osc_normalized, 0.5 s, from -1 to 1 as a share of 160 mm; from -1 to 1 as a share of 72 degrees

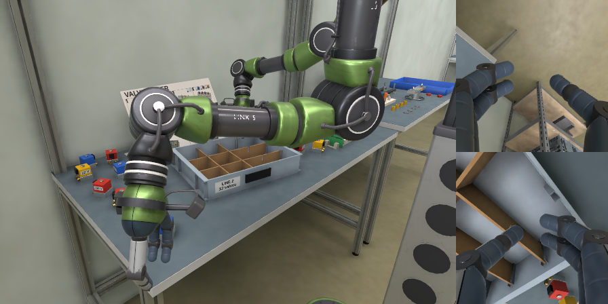R 595 -83 100, -1 -7 -100, 65 -76 5, 18, tips 0 -18 146, 12 17 147, -12 16 146. L 172 567 151, 0 0 -100, -64 76 0, 40, tips 0 29 145, 12 -28 146, -12 -28 146. Base. Camera -169 730 512, 66 -63 -41, -69 -72 1

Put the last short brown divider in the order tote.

[-0.005, -0.852, -0.004, 0.035, -0.008, 0.595, 0.71, 0.000, 0.000, 0.000, 0.000, 0.000, 0.000, 0.000, 0.000, 0.000, 0.001, -0.002, 0.001, 0.000, 0.000, 0.000, 0.37, 0.000, 0.000, 0.000, 0.000, 0.000, 0.000, 0.000, 0.000, 0.000, 0.000, 0.000, 0.000]
